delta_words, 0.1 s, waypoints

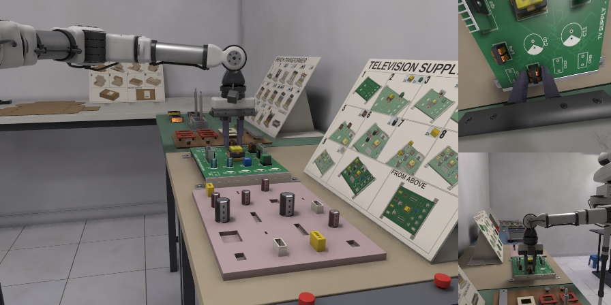R 10 236 1028, 0 100 0, -98 0 -21, 25. Base. Camera 279, 0 25 97, 100 0 0

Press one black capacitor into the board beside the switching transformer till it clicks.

R up 24 near 10 B500500500
